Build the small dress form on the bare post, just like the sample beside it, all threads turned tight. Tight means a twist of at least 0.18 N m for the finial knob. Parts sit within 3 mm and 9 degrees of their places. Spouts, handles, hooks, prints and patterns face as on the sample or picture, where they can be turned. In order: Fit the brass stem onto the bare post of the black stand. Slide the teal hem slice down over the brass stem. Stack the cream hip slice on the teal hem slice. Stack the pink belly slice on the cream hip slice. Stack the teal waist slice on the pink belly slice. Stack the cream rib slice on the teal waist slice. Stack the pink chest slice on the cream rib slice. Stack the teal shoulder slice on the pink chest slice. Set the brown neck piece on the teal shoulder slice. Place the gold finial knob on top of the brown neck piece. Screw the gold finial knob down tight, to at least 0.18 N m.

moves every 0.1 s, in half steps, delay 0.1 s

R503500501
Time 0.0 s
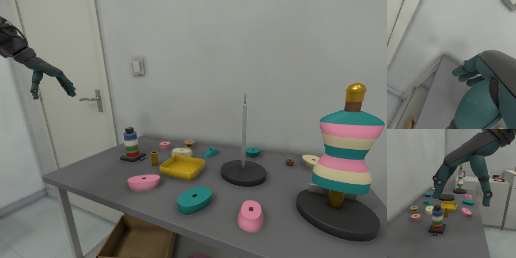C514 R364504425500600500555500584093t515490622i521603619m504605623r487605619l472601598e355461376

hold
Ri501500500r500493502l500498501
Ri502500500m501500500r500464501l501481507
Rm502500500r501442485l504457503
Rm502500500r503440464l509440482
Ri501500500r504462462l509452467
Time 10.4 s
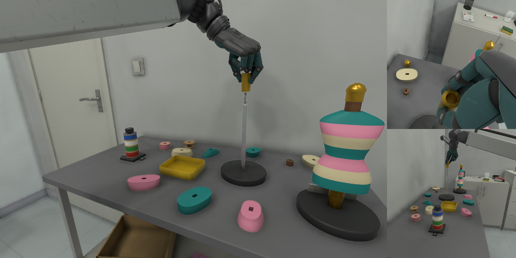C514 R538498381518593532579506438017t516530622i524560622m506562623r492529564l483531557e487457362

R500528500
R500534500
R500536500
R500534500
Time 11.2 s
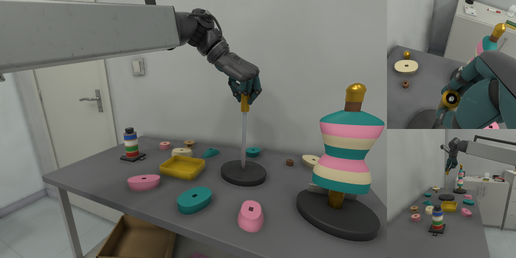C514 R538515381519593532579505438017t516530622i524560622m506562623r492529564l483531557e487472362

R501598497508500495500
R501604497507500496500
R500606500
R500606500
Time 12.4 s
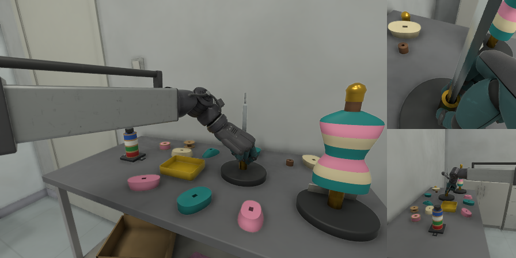C514 R538558380522591536579506439019t516528622i524561623m506563623r492529564l483531557e485510359

Ri500501500m500501500r499500500
Rt500500499i500501500m500501500r500500499
Rt500498500i500503501m500503500r500500499
Rt499494500i500509500m500507500r500500503l500500503
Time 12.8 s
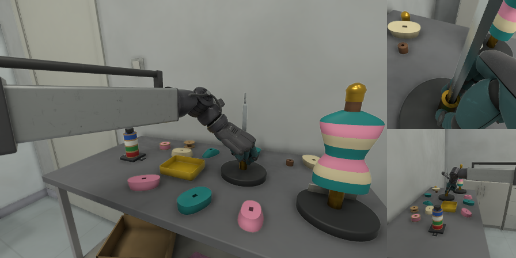C514 R538558380522591536579506439022t516527622i524563623m506565623r492528565l483531557e485510359

R501498502t499492500i500511500m500509500r500501506l500500505
Rt499495500i500508500l500501510
Rt500499500r499503506
Rt500502500r499502505l500500503
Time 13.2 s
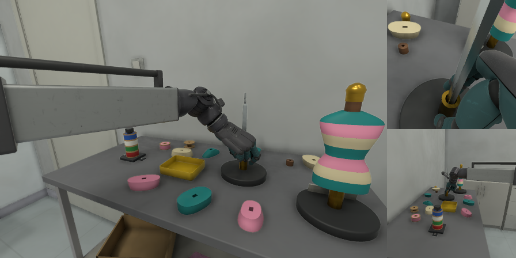C514 R538558381522591536579506439038t515520622i524573624m506573623r492530572l483531565e485510360

Rr499501503l500501502
Rt500501500r500500503l500501502
Rl500502504
Rr500500502l500501502
Rl500501502
R496492493
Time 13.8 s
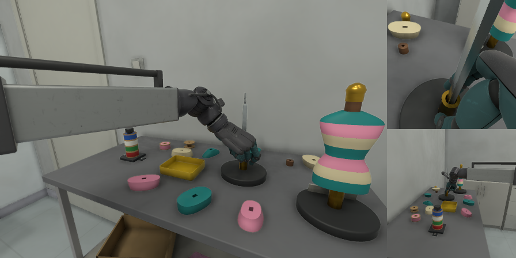C514 R538558381522591536579506439036t515522622i524573623m506574623r491531578l482532569e485510360

R487482482
R476468470l500500501
R467458459
R456462452499502498500t500497500i500502500m500502500
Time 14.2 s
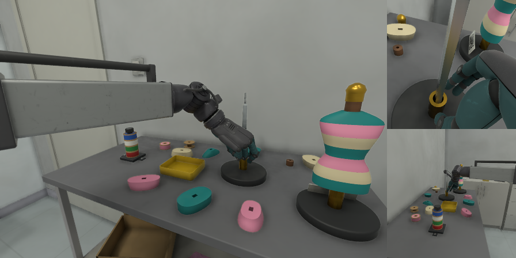C514 R533551375522591536579506439036t515522622i524573623m506574623r491531578l482533570e480505354

R442482445499504498500t500494500i500506500m500506500l500500501
R429502443498506497500t500491500i500509500m500509500
R422514440496506498500t500489500i500511500m500510500
R419518440496508498500t500489500i500511500m500511500
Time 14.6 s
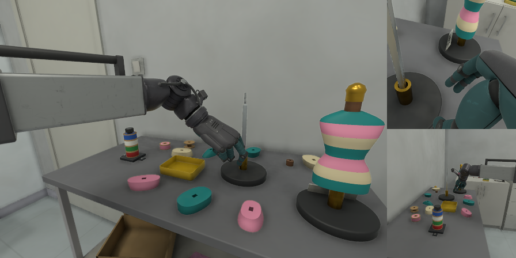C514 R519550363525590534577503436054t515513622i524582623m506582623r491531578l482532570e466504343

R421516439496508498500t500489500i500510499m500510500
R422514440496508498500t500493500
R424512439497508499500
R435514449497506499500
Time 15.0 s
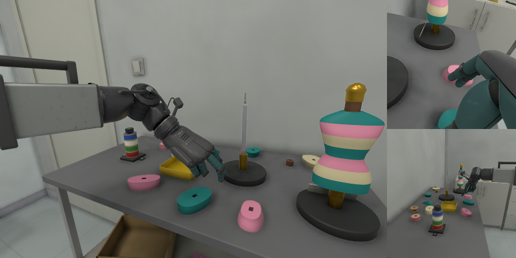C514 R501553348529590531572500431074t515503622i524592622m506592623r491531578l482532570e449507333

R452516462497504499500
R472512478
hold
R500502500
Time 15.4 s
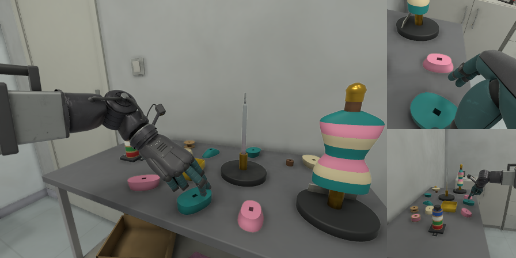C514 R496555344530591530572499430074t515503622i524592622m506592623r491531578l482532570e442509328

hold
hold
hold
R506516506
R512534511
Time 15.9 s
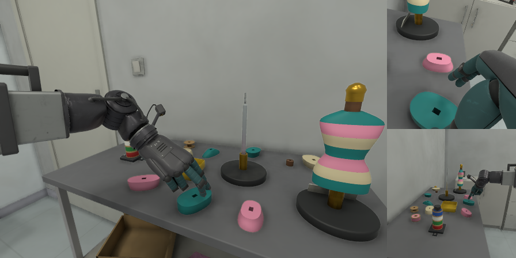C514 R496556344530591530572499430074t515503622i524592622m506592623r491531578l482532570e442510328

R513548513
R511552510t500502500i500498501m500499500
R506544506t500505500i500495501m500496500
R502528503501500502500t500505500
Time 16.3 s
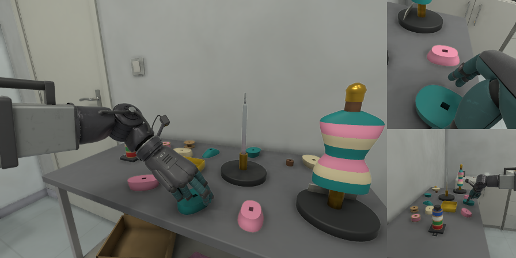C514 R498565346530591530572499430072t515504622i524591623m506592623r491531578l482532570e444518330

R501514502t500504500i500496501m500496500
Rm500496500
Rt500502500m500495500
R500500500t500502500m500495500
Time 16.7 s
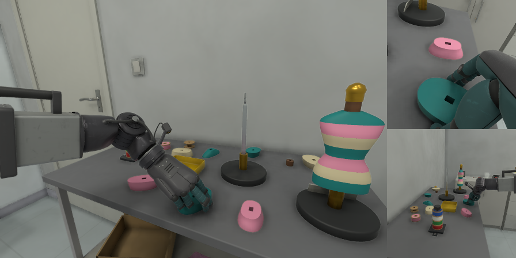C514 R498568347529591530572500430063t515509622i524586623m506586623r491531578l482532570e445519330

Rt500503500m500495500
Rt500503500m500495500
Rt500501500i500504500m500499500
Rt500506499i500501500m500496499r500500499l501500500
Rt500513498i499496500m500493498r500499496l501499497
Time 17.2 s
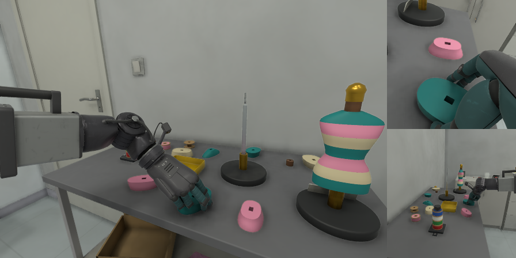C514 R498568347529591530572500430059t515511622i524588623m506582623r491531578l482532570e445519330

Rt501518497i499492501m500490498l502499496
Rm500489498r500499496
Rt501517497i500494500m500487497r500499496l502500496
Rr500499496l501499496
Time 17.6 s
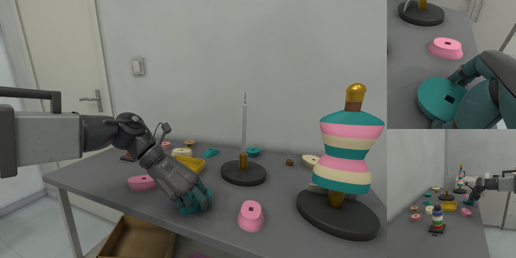C514 R498568347529591530572500430055t516513622i523585623m506582623r492530574l483531565e445519330

Rr500499496l501499496
Rm500487498r500499496l501499496
R501490502m500488498r500499496l501500496
R501472502r500499496
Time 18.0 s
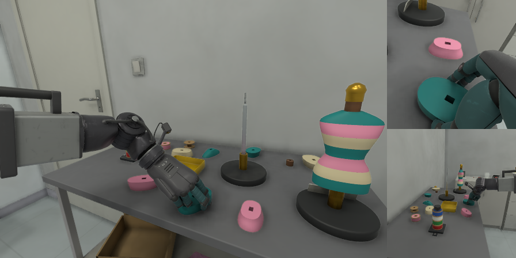C514 R498567347529591530572500430055t516513622i523584623m506582623r492529569l484530560e445518330

R511456495500506500500r500499496
R529444486500514500500r500500496l500501498
R549440476500522500500
R562446468500530500500
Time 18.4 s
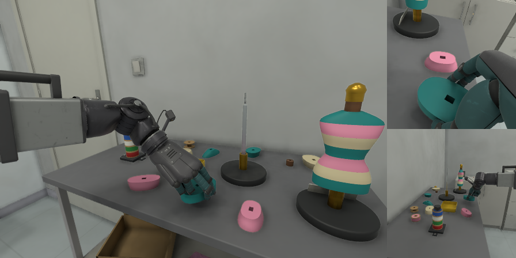C514 R503556344532591528565500424055t516513622i524584623m506582623r492528566l483531557e450510331

R568452462500534500500
R566454458499536498500r500501498
R558454454499534498500
R552454448498534501500
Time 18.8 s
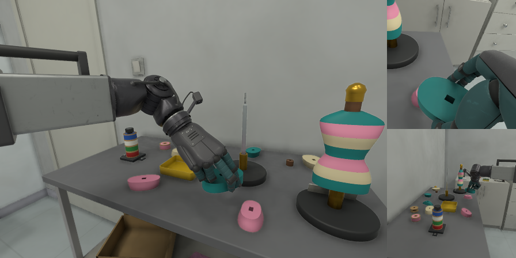C514 R517546335537591519544500410055t516513622i524584623m507582623r492529565l483531556e464502332

R548452444498534501500
R541454441499534498500
R531458445499530498500
R520466457500522500500
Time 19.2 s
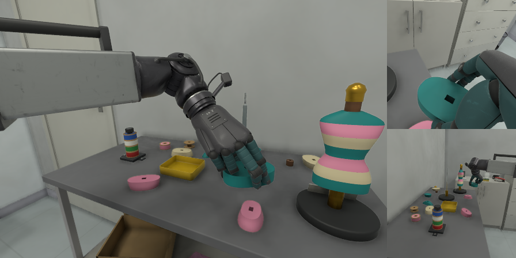C514 R525537323541591509522500403055t516513622i524584623m507582623r492529564l483531556e475493329

R511478472500514500500
R504492488
hold
hold
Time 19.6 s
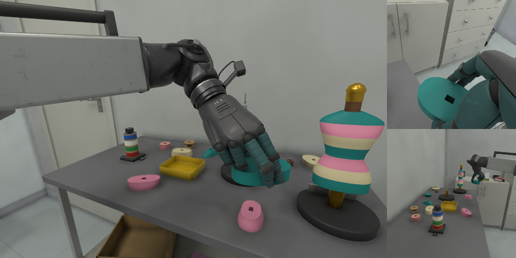C514 R527534319541591507516500401055t516513622i524584623m507582623r492529564l483531556e478491327

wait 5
R500498500
R500486500e500486500
R500470500t499517498e501470502
R501456502e501456502
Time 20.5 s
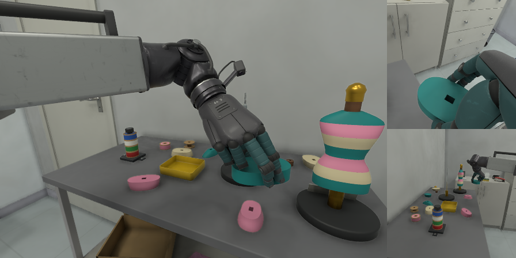C514 R527532319541591507516500401055t516513622i524584623m507582623r492529564l483531556e478488327

R501448502e501448502
R501442502e501444502
R500444500t501518497i500496501m499487498e500446500
R500454500e500454500
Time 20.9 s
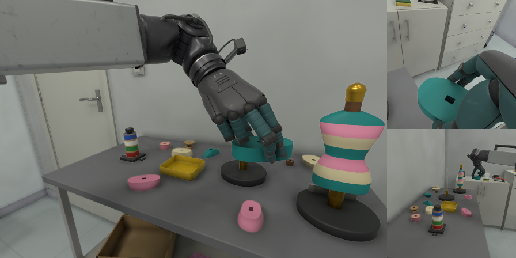C514 R527521319541591507516500401055t514513622i524584623m506582623r492529564l483531556e478477328

R500456500e501456502
R503454501e501454502
R501454502e501454502
R501460502e501460502
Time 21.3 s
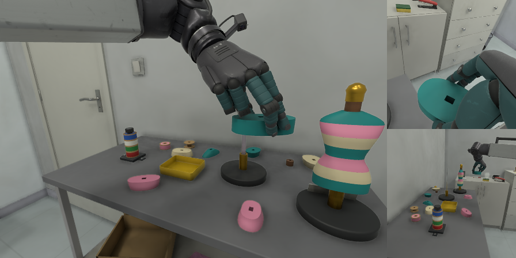C514 R527511319541591507516500401055t514513622i524585623m506582623r492529564l483531556e478467327

R500474500e500472500
Rt502518497m500488498
R501498502
R501500502
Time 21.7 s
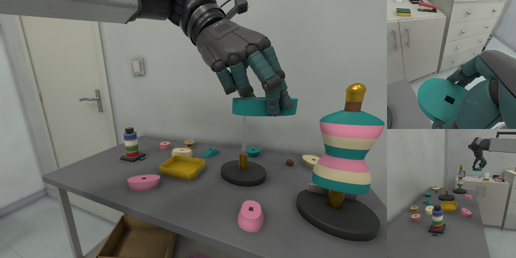C514 R527507318541591507516500401055t515513622i524585623m506582623r492529564l483531556e478464327

hold
hold
B501501501
B507506504
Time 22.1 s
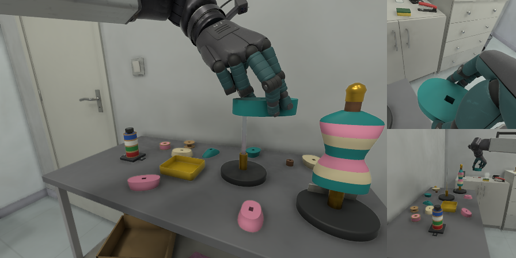C514 R527507319541591507517500401055t515513622i524585623m506582623r492529564l483531556e478464328

B518515511
B530525518
B539532523
B544537526
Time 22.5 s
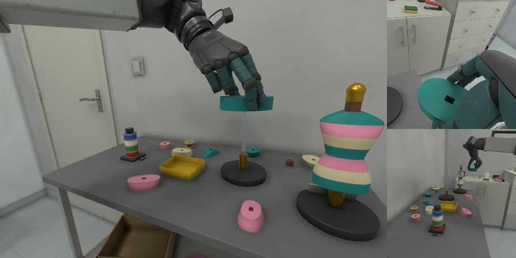C514 R521507340541591509521500402055t515513622i524585623m506582623r492529564l483531556e472464347

B545538527
B542536526
B535530522
B526522516
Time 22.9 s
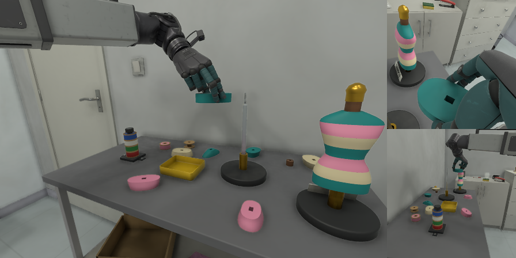C514 R510507375540591511528500404055t515513622i524585623m506582623r492529564l483531556e461464377

B514511508
hold
hold
hold
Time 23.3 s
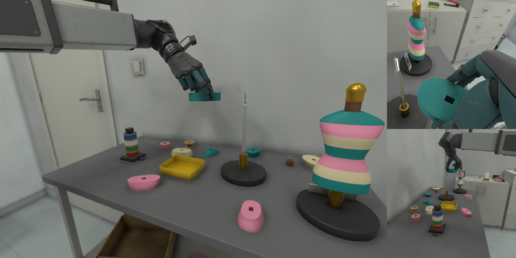C514 R508507380540591512529500404055t515513622i524585623m506582623r492529564l483531556e459464383

hold
hold
hold
hold
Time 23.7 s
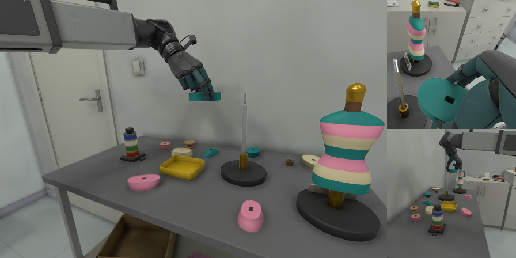C514 R508506381540591512529500404055t515513622i524585623m506582623r492529564l483531556e458464383

R515490493500506500500
R528478485500516500500
R548470479500526500500
R562468478500532500500
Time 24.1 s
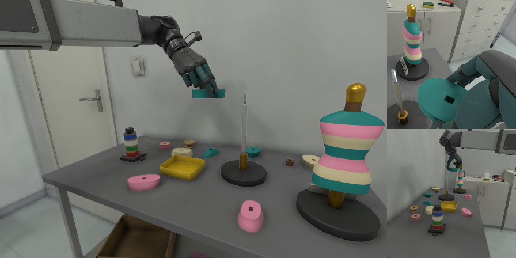C514 R513503377541591508520500402055t515513622i524585623m506582623r492529564l483531556e465460383

R570474480500534500500
R569484485500534500500
R560494493497528499500
R546498502497520499500
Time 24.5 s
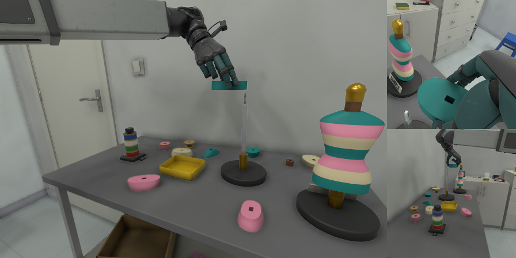C514 R527499374542591498496500400055t515513622i524585623m506582623r492529564l483531556e484457387

R525500503500510500500
R508500502
hold
hold
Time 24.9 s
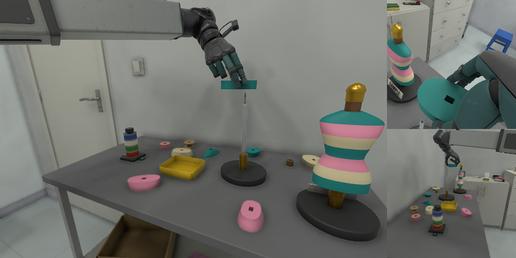C514 R530499374541591496492500400055t515513622i524585623m506582623r492529564l483531556e489457389

hold
R515502516499500498500
R529502531500500496500
R534504535500500496500
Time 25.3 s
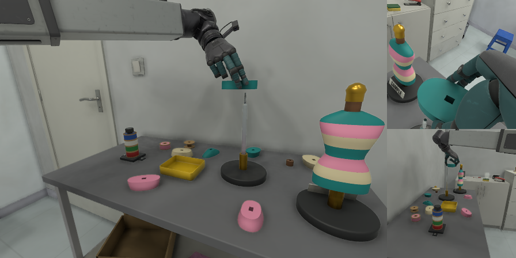C514 R533500377543590496492500400055t515513622i524585623m506582623r492529564l483531556e491458392

R528506530500500496500
R516508518
R507512507
R501518502
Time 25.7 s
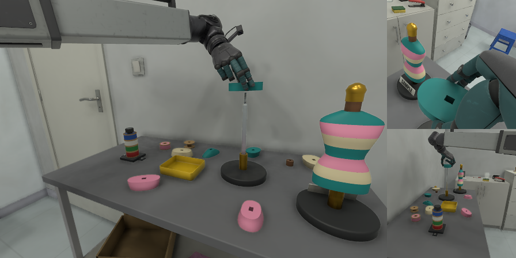C514 R537502381544590496492500400055t515513622i524585623m506582623r492529564l483531556e494460396

R500526500
R498532501
R500534500
R501534502
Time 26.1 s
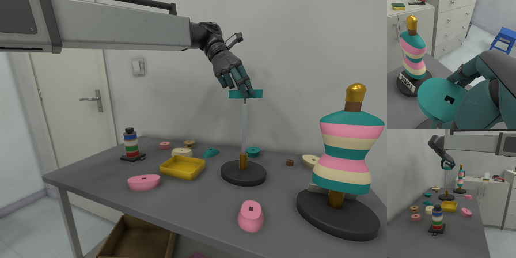C514 R537508381544590496492500400055t515513622i524585623m506582623r492529564l483531556e494465396

R500536500
R498548501
R498562501
R501582502
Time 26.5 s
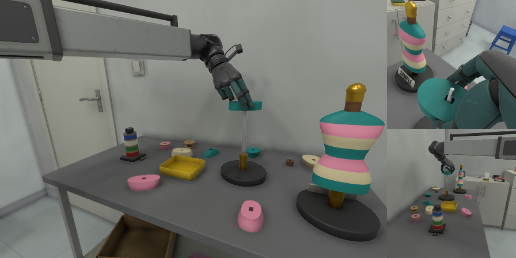C514 R537518381545589496492500400055t515513622i524585623m506582623r492529564l483531556e494474396

R501598502
R501604502
R499600503
R498584501
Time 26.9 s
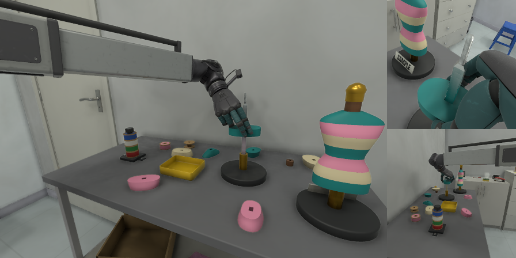C514 R537539381544589496492499400055t515513622i524585623m506582623r492529564l483531556e494492396

R498566501
R501544502
R501528502t501513498i500496500m500491498
Rt500504500i500499500m500497500
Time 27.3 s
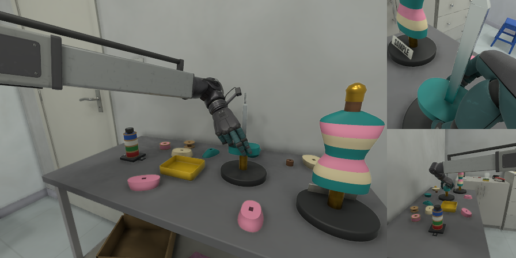C514 R537550381544589496492500400055t515513622i524585623m506582623r492529564l483531556e495502396

Rt500499500i500501500m500501500r500500501
R501498502r500500501
Rt500499500i500501500m500501500r500500499
R500498500t500499500r500500499
Rt500497500i500503500m500503500r499500500
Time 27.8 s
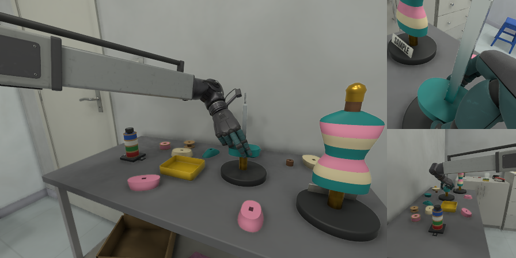C514 R537550381544590496492500400060t515511622i524587623m506584623r492529565l483531556e495501396

Rt500493500i500507499m500508500r500500503l500500502
Ri500508499l499500508
Rr500502509l500499508
Rl499500506
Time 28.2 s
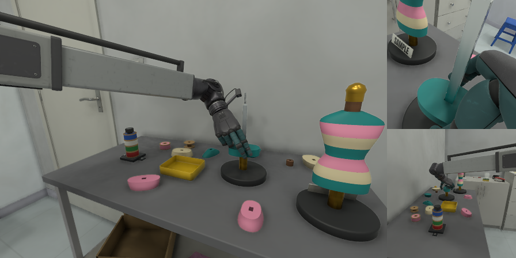C514 R537549381544590496492500400074t515504622i524594622m506592623r492529570l483531562e495501396

R492492503i499500500r499501506l500500506
R476480503i500499500r499501504l500502506
R458468505i500498501
R442458508i500498501l500501502
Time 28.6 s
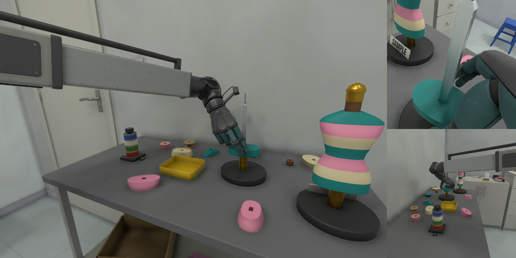C514 R533546381544589496492500400074t515503622i524594622m506592623r491531578l482532569e490498396

R429464523i500498501l500500502
R423486546l500500502
R421510569498502501500
R420522576499504503500
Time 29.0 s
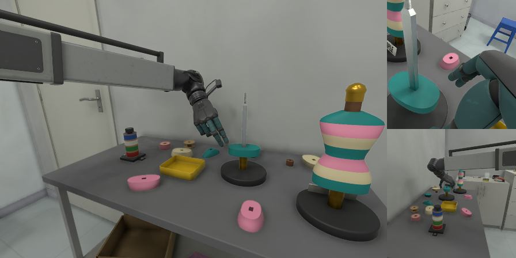C514 R517542390545589496491499400073t515503622i524592622m506592623r491531578l482532570e476495403

R421526578499504503500
R424528578499506503500
R425528580499506503500
R425526580502504503500
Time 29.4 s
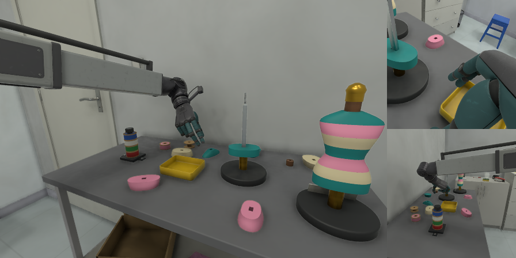C514 R500548406543590493488499401073t515503622i524592622m506592623r491531578l482532570e464500418

R424526578502502503500
R426524577501502502500
R435524569
R451524554
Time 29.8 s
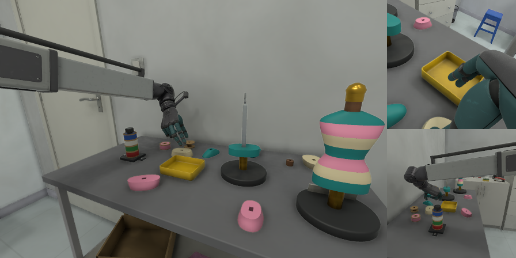C514 R485553422543590493486499401073t515503622i524592622m506592623r491531578l482532570e451504432

R470518535
R488508515
R499502503501500502500
hold
